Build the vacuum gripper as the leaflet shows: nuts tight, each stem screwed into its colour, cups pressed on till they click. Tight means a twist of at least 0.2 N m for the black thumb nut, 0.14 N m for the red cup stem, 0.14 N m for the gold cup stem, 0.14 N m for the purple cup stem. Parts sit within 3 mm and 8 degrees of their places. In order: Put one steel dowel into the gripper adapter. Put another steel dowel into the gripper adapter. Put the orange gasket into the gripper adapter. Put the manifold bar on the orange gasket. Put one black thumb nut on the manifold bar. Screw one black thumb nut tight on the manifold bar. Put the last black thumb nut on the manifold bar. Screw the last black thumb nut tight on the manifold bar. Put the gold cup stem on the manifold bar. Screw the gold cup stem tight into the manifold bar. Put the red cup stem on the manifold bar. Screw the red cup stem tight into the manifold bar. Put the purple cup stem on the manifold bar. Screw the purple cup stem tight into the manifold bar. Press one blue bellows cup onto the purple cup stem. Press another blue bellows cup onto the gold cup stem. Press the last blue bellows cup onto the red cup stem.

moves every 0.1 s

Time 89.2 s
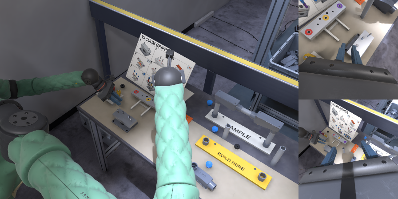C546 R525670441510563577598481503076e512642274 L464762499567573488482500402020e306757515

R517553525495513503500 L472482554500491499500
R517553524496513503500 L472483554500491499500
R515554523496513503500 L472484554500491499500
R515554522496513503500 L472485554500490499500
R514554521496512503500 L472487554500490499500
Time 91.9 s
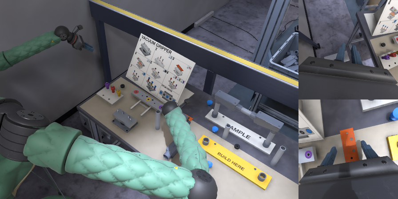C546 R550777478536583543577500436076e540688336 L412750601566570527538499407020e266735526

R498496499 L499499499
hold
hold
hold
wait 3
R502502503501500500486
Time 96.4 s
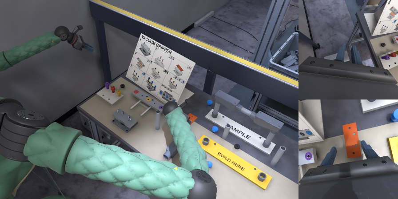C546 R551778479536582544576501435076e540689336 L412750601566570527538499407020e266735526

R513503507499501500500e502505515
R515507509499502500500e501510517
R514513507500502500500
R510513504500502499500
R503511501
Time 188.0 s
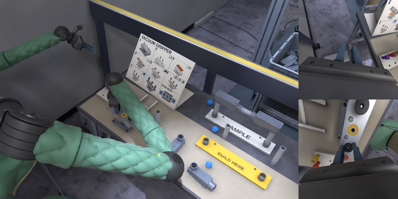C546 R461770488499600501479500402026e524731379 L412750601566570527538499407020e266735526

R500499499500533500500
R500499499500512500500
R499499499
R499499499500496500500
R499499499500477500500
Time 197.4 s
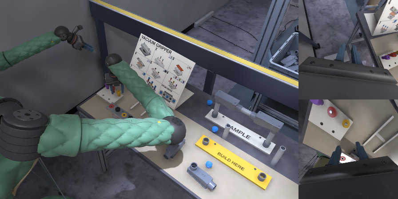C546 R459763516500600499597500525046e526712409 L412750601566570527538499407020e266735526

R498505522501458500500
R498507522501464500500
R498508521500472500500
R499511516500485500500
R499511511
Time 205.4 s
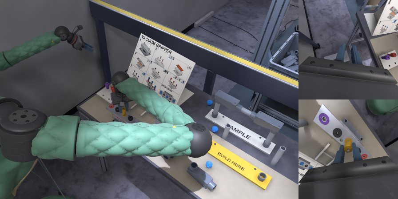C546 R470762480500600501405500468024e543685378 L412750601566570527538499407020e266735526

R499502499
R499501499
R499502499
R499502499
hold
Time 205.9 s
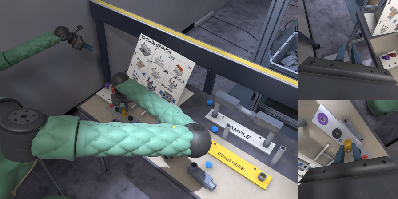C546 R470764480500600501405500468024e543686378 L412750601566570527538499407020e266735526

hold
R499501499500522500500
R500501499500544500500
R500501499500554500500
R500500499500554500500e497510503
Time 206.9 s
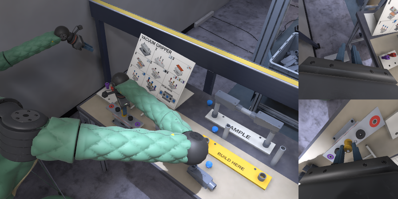C546 R471764480501600500472500596024e541694376 L412750601566570527538499407020e266735526

R499500499500555500500
R499500499500555500500
R499500499500554500500
R499500499500554500500
R499500499500555500500e496511502
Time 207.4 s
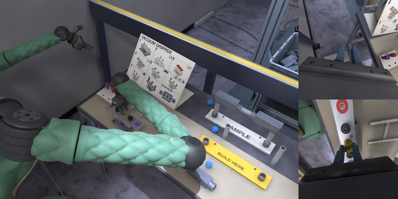C546 R471764480500600500566500576024e539700375 L412750601566570527538499407020e266735526

R499500499500555500500
R499500499500555500500
R499500499500555500500
R499500499500555500500
R499500499500555500500e496512501
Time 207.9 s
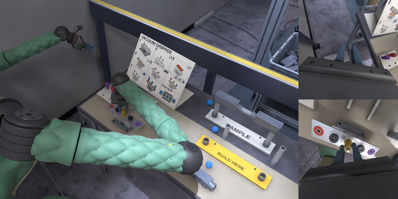C546 R470764480500600499599500485024e537705373 L412750601566570527538499407020e266735526

R499500499500554500500
R499500499500554500500
R499499499500555500500
R499499499500553500500
R499499500500553500500
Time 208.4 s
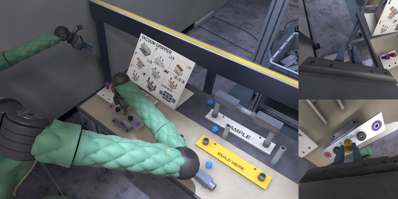C546 R470764480499600500541500409024e535712371 L412750601566570527538499407020e266735526

R499499500500555500500e494513502
R499499500500553500500
R499499500500554500500
R499499500500550500510
R499499499500532500500
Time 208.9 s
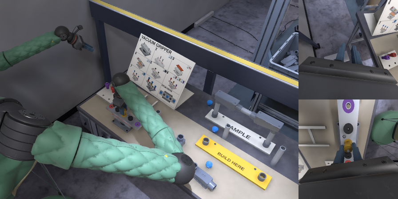C546 R470764480499600500455500411024e532719370 L412750601566570527538499407020e266735526

hold
hold
R500499500500496500500
R500499500500478500500
R499499499500458500500
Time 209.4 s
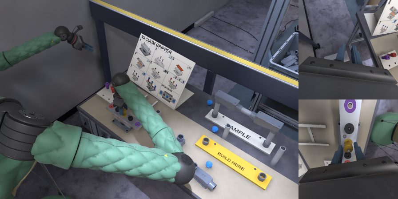C546 R470764480499600500466500406034e532719370 L412750601566570527538499407020e266735526

R499498498500449500500
R500498499500447500500e507485507
R500498499500447500500
R500498499500447500500
R499499499500446500500
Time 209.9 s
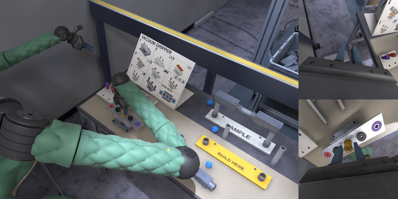C546 R470764480500600499560500420034e535711372 L412750601566570527538499407020e266735526

R499499499500446500500
R500498499500447501500
R500498499500446501500e504487507
R500499499500447500500
R500498499501447500500
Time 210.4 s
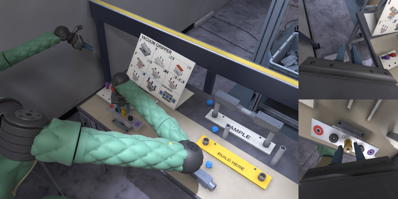C546 R470764480500600499600500507034e538705373 L412750601566570527538499407020e266735526

R499499499500446500500
R499499499500447500500
R499499500500446500500
R500498500500446500500e503489508
R499498500500447500500
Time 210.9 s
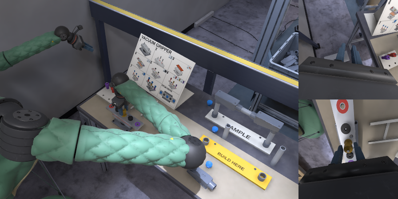C546 R471764480501600500549500587034e539699375 L412750601566570527538499407020e266735526

R499498500500447500500
R499498499500446500500
R500498499500446500500
R500499499500448500500e502489507
R499499500500447500500
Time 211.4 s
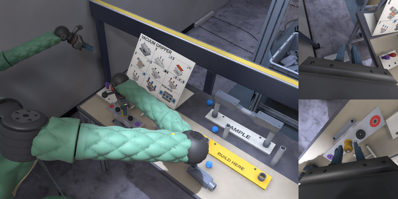C546 R471764480501600501455500589034e541694376 L412750601566570527538499407020e266735526

R499498500500447500500
R499499499499449500500
R499498499500468500500
R499499499500489500500
hold
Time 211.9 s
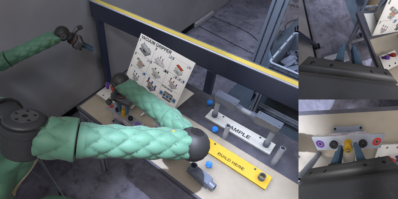C546 R470764480501600501413500549034e542690377 L412750601566570527538499407020e266735526

R500499499500500500466
hold
hold
hold
hold
hold
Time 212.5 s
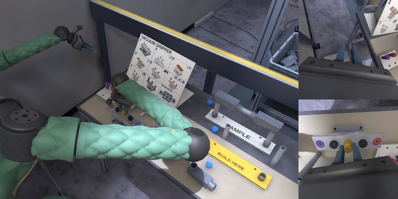C546 R470764480500600501413500549024e542690377 L412750601566570527538499407020e266735526

R499498499500522500500
R499498499500544500500
R499498499500553500500e497510503
R499498499500554500500
R499498499500553500500
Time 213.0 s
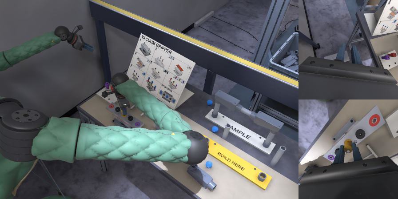C546 R470764480501600500476500597024e541694376 L412750601566570527538499407020e266735526

R499498499500554500500
R499498499500554500500
R499498499500553500500e497510502
R499498499500554500500
R499498499500553500500
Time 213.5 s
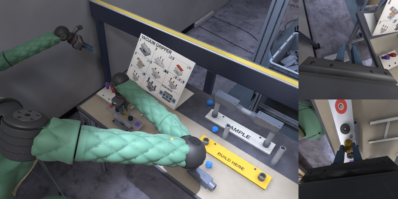C546 R470764480501600499568500573024e539699375 L412750601566570527538499407020e266735526

R499498499500554500500
R499498499500553500500
R499498499500554500500e496510502
R499498499500553500500
R499498499500554500500
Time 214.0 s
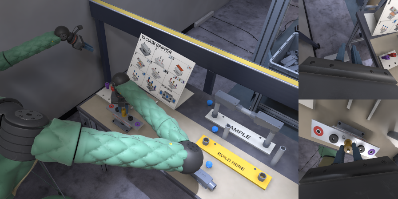C546 R470764480500600499599500484024e538705373 L412750601566570527538499407020e266735526

R499498499500554500500
R499498499500554500500
R499498499500553500500
R499498500500553500500e495512502
R499498500500553500500
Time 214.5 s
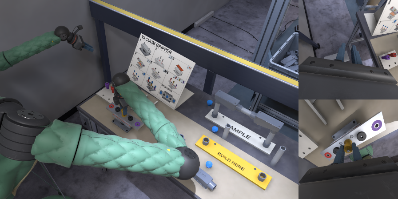C546 R470764480499600500541500409024e535712371 L412750601566570527538499407020e266735526

R499498499500554500500
R499498499500554500500
R499498499500554500500
R499498499500550500510e493513502
R499498499500531500500
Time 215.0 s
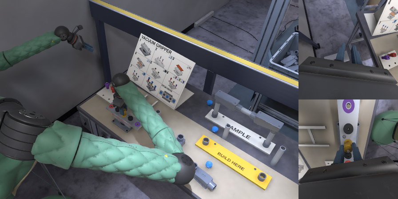C546 R470765480499600501450500413024e532719369 L412750601566570527538499407020e266735526

hold
R499498499500502500500
R500499500500497500500
R500500500500478500500
R499499499500458500500
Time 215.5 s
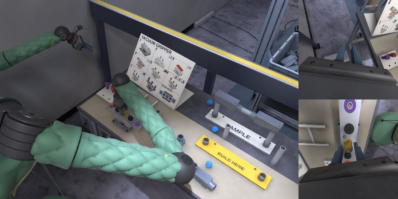C546 R470765480499600500466500406034e532718370 L412750601566570527538499407020e266735526

R499498499500449500500
R500498499500447500500
R500499499500446500500
R499499499500445500500e506486508
R499498499500447500500
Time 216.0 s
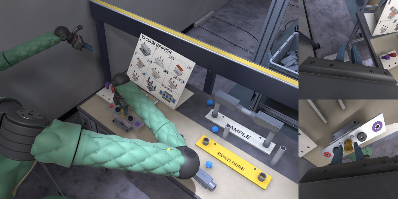C546 R470765480499600499560500420034e535711372 L412750601566570527538499407020e266735526

R500498499500447500500
R500499499500446500500
R500498500500448500500
R499498499500446500500
R499498499500446500500
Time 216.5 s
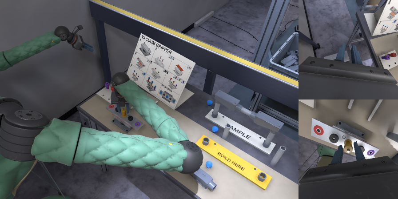C546 R470764480500600499600500507034e537705374 L412750601566570527538499407020e266735526

R499499499500447500500e504488507
R500499499500448501500
R500498499500447501500
R499498499500446500500
R499498500500447500500
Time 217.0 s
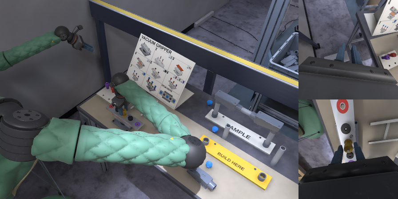C546 R470764480501600499550500587034e539699375 L412750601566570527538499407020e266735526

R499499500500447500500
R500499499500446500500e503489506
R500498499500447500500
R499498500500446500500
R499499499500446501500
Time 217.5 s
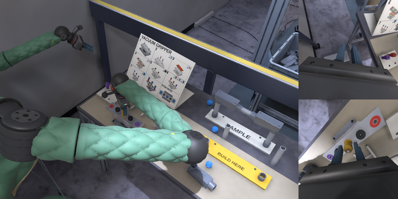C546 R470764480501600500454500589034e541694376 L412750601566570527538499407020e266735526

R499498499500447500500
R499499499500450500500
R499499500500469500500
hold
hold
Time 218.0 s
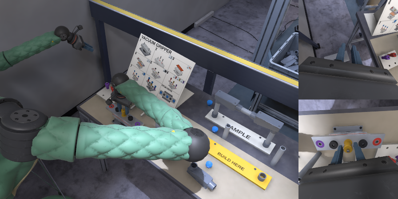C546 R470765480500600501413500549034e542691377 L412750601566570527538499407020e266735526

R499498499500500500466
hold
hold
hold
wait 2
R499499499500522500500e499502504
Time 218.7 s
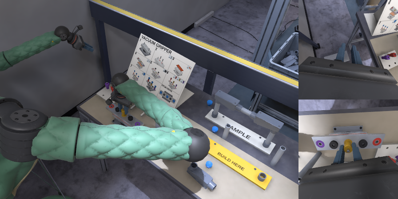C546 R470764480500600501413500549024e542691377 L412750601566570527538499407020e266735526

R499499499500544500500
R499499499500553500500
R499499499500553500500
R499499499500555500500
R499499499500553500500
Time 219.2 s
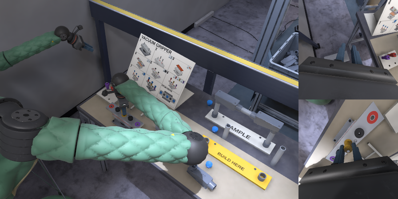C546 R470764480501600500486500599024e540695376 L412750601566570527538499407020e266735526

R499499499500553500500e497510503
R499499499500554500500
R499499499500554500500
R499499499500554500500
R499499499500554500500
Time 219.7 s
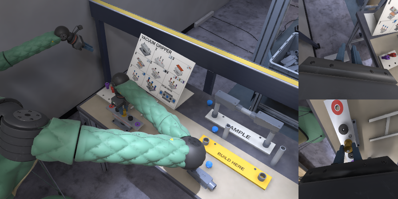C546 R470764480500600499575500566024e539701374 L412750601566570527538499407020e266735526

R499499499500554500500e496511502
R499499499500553500500
R499499499500553500500
R499499499500553500500
R499499499500554500500
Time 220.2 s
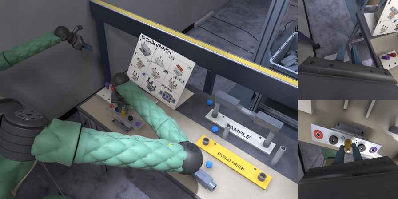C546 R470764480500600499599500484024e537706373 L412750601566570527538499407020e266735526

R499499499500554500500e495512501
R499499499500553500500
R499499499500554500500
R499499499500553500500
R499499499500554500500
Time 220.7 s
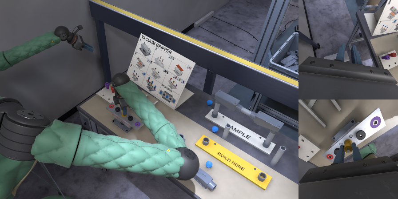C546 R470765480499600500531500405024e534713371 L412750601566570527538499407020e266735526

R499499499500553500500e494513502
R499499499500553500500
R499499499500550500510
R499499499500532500500
hold
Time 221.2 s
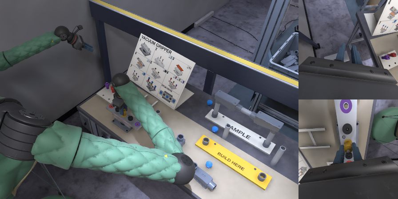C546 R470765480500600500448500415033e532719369 L412750601566570527538499407020e266735526

R499499499500502500500
R500499500500496500500
R500499500500478500500
R499499499500458500500
R499498499500448500500
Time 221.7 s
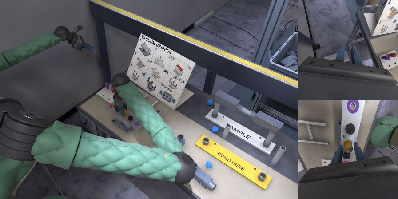C546 R470765480499600500475500403034e533717370 L412750601566570527538499407020e266735526

R500498499500446500500e506485507
R500498499500447500500
R500498499500447500500
R499499499500447500500
R499499499500447500500
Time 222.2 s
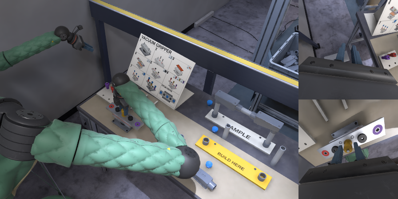C546 R470765480500600499568500427034e536710372 L412750601566570527538499407020e266735526

R499498500500447500500
R500498500500446500500e505487508
R500499499500447500500
R500498499500448501500
R499498499500446501500
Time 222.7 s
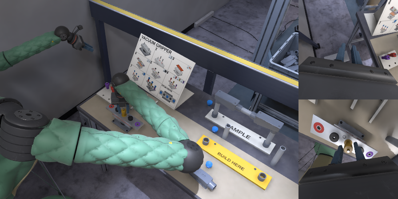C546 R470765480500600499599500515034e538704374 L412750601566570527538499407020e266735526

R500498499500446500500
R499499499500446500500
R499499500500446500500e503489508
R499499500500446500500
R500498500500446500500
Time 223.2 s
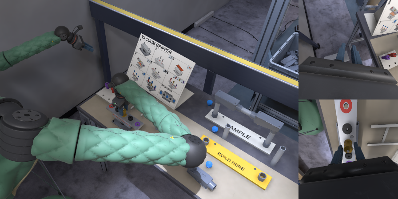C546 R470765480501600499541500591034e540698376 L412750601566570527538499407020e266735526

R499498499500447500500
R499498499500447500500
R500498499500445500500
R499499499500447500500e502490507
R499499500500448501500
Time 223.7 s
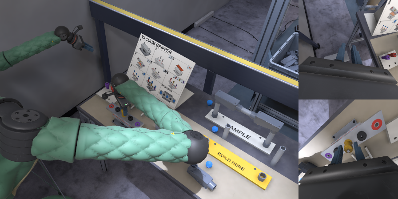C546 R470765480501600501445500584034e541692377 L412750601566570527538499407020e266735526

R499498499500451500500
R500498499500468500500
hold
R499499499
R499499499500500500466
